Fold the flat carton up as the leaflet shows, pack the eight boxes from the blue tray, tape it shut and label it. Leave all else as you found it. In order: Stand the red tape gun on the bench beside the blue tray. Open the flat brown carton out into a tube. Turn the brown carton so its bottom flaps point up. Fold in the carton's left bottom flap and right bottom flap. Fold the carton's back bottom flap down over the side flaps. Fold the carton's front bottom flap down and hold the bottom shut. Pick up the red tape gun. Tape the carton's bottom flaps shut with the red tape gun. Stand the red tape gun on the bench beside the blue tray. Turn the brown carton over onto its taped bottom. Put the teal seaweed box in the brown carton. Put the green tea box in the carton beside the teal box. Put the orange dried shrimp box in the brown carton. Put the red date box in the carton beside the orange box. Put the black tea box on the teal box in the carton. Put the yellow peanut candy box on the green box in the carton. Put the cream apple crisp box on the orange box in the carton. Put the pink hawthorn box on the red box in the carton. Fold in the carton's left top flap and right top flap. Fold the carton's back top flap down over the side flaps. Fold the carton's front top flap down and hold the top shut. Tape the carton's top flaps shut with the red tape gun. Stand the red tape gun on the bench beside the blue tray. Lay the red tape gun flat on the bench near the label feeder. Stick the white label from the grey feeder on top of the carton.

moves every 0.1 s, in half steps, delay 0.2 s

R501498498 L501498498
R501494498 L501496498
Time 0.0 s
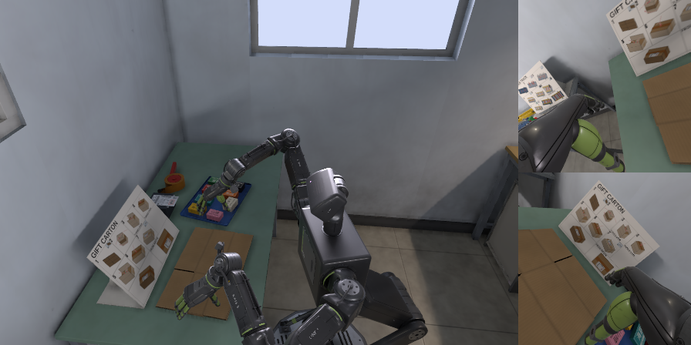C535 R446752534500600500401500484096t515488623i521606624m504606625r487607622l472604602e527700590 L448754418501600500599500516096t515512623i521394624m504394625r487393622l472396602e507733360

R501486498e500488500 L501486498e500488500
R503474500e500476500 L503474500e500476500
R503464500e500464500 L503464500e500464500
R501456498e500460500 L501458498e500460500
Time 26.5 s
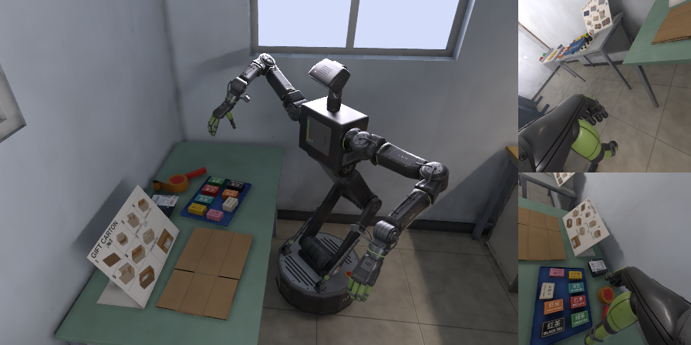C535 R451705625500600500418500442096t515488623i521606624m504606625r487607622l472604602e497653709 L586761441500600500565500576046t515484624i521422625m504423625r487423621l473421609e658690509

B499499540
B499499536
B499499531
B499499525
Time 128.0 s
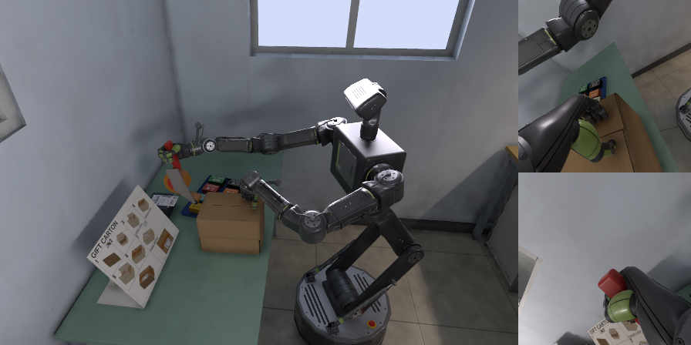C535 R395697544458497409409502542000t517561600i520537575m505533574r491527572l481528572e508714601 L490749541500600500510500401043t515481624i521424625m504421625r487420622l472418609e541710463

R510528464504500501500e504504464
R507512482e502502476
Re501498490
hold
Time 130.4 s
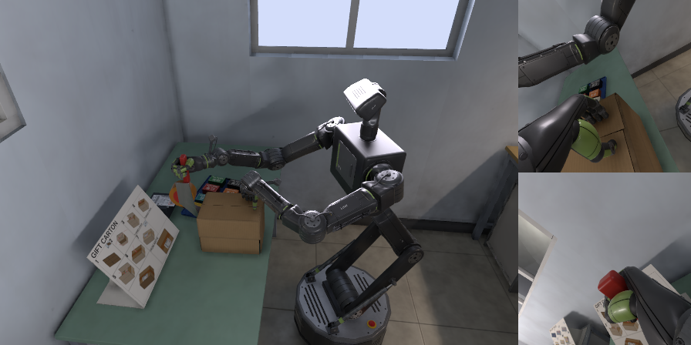C535 R412700531465500406406497534000t517560599i520537574m505533573r491528573l480529572e514730602 L490749541500600500510500401043t515481624i521424625m504421625r487420622l472418609e541710463

R505458497
R508460496502500494500
R512464495501500498500
R517470496501500498500
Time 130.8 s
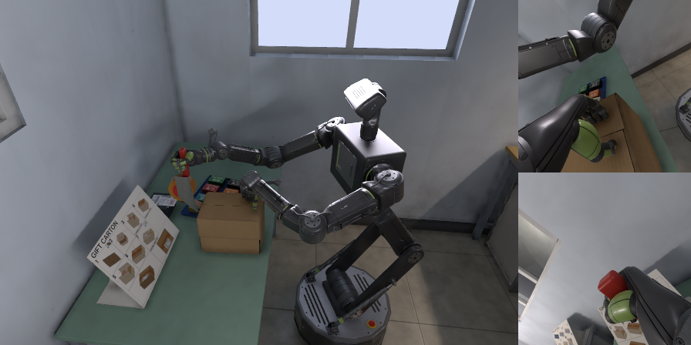C535 R413692531466500406406496534000t517560599i520537574m505533573r491528573l480529572e512727601 L490748541500600500510500401043t515481624i522424625m504421625r487420622l472418609e541710463

R522474495502500501500
R527480496500502503500
R529486496502502504500
R532486493502500504500
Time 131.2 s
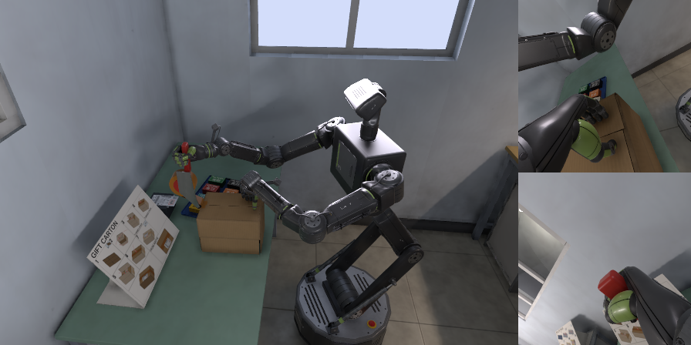C535 R417687531465498406407491535000t517561599i520537574m505533573r491528572l480529572e513729601 L490749541500600500510500401043t515481624i521424625m504421625r487420622l472418609e541710463

R535492496502500504500
R538498495502500507500
R539502494501500508500
R539504494501500508500e519530503
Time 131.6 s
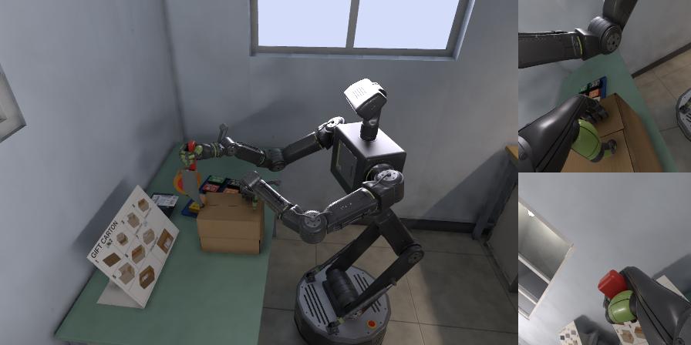C535 R424685530465497406407485535000t517561599i520537574m505533573r491528572l480528572e516734601 L490749541500600500510500401044t515481624i521423625m504421625r487420622l472418609e541710463

R542506494501502508500e521532502
R544508495501502508500
R548510493501500508500
R552512494499500510500
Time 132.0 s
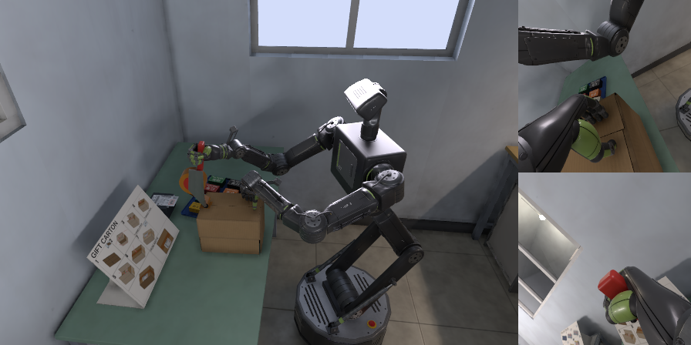C535 R433685529465496406409478535000t518560599i520537574m505533573r491528572l480529572e520740601 L490749541500600500510500401044t514481624i521423625m504421625r487420622l472418609e541710463

R555512494499500510500
R556514493501498508500
R560514494500498506500e534536503
R566514493499500502500e532532512
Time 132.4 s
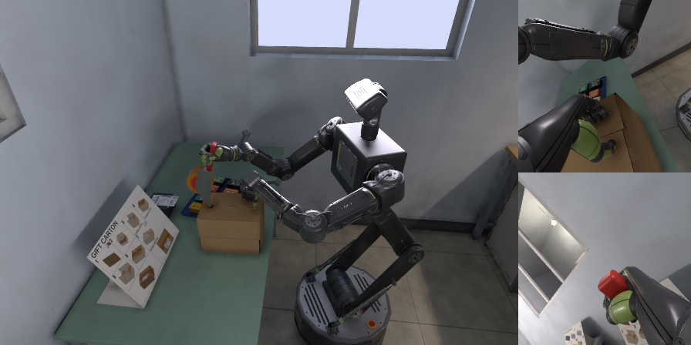C535 R445685528466494406411470535000t518560599i520537574m504533573r491528572l480529572e526747601 L490749541500600500510500401044t514481624i521423625m504421625r487420622l472418609e540710463

R570514491498500499500e527526520
R573514491e523522525
R573514491498498496500e525524516
R573514491e533530502
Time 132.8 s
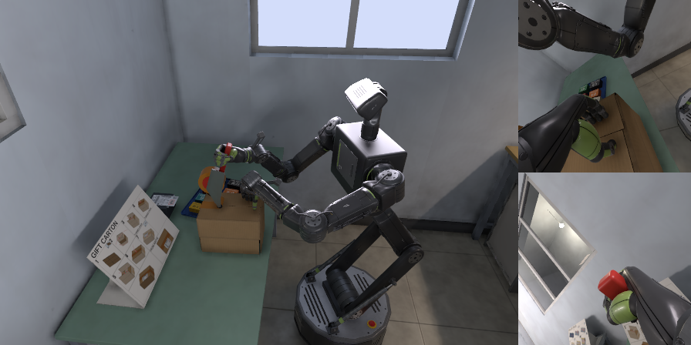C535 R460685527466493406413466535000t518560599i520537574m504533573r491528572l480529572e531752606 L490749541500600500510500401044t514481624i521423625m504421625r487420622l472418609e540710463

R556514493497500495500e531528495
R525512495
hold
hold
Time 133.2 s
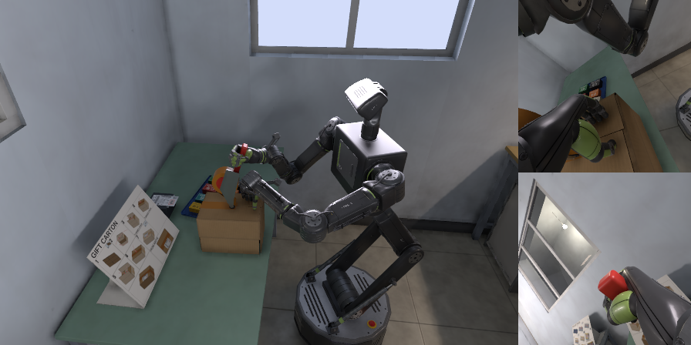C535 R472685526466492406413465535000t518560599i520537574m504533573r491528572l480529572e534755606 L490749541500600500510500401044t514481624i521423625m504421625r487420622l472418609e540710463

R498508496t504518478i500500495m501500498r500500497l503500496
R498502496
R498498496
R500494497t504518477r500499496
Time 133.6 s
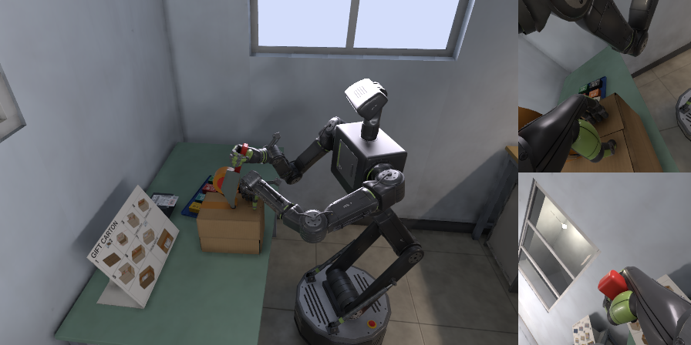C535 R471685526466493406413466535000t518560599i520537574m504533574r491528573l480529572e534755606 L490749541500600500510500401044t515481624i521423625m504421625r487420622l472418609e540710463

hold
Ri500500497m500500498r500500498l503500497
hold
R501496498
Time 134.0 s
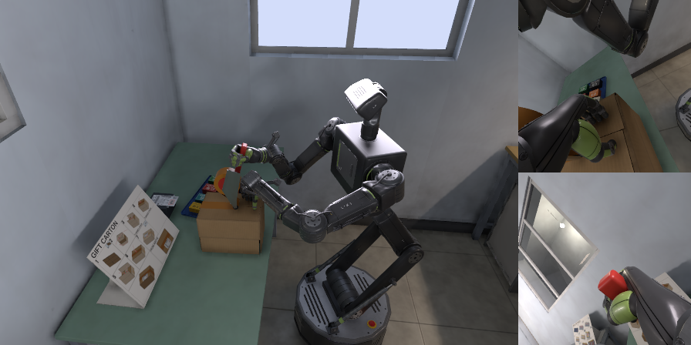C535 R471684526466492406412468535000t518560599i520536574m504533574r491528573l480529572e534755605 L490749541500600500510500401044t515481624i521423625m504421625r487420622l472418609e540710463

hold
R497496497502498501500 L498514493500498500500 B498501499
R492496494 L492514491 B495502496
R489496491502498501500 L486514488500498500500 B492504494
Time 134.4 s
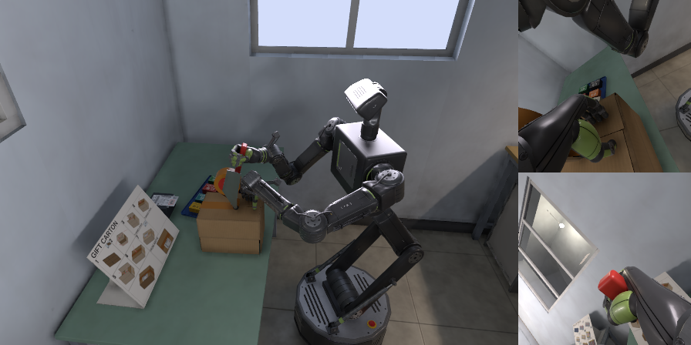C535 R471684526466492406412468535000t518560599i520537574m504533574r491528573l480529572e534755605 L490749541500600500511500401044t515481624i522423625m504421625r487420622l472418609e541710463

R486496488502496501500 L482514487500496500500 B490505492
R482496487 L479514485 B489505491
R482496487500498503500 L480514483500496500500 B489505491
R482498490502496501500 L482514487 B490505492
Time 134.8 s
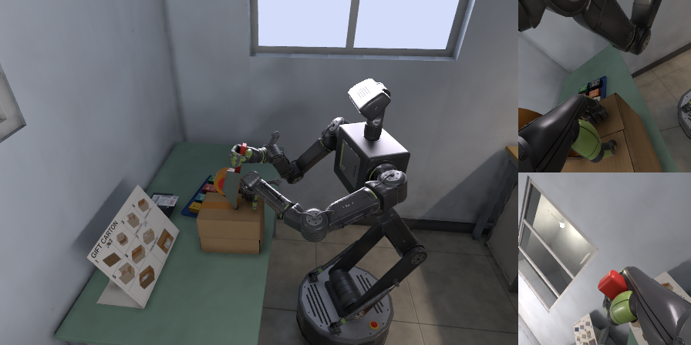C535 R471684526466492406412468535000t518560599i520537574m504533574r491528573l480529572e537753605 L490749541500600500511500401044t515482624i521423625m504421625r487420622l472418609e542710466

R487498491 L486514488500498500500 B492504494
R491496495 L492514491 B495502496
R497498497
L500514497500500500500
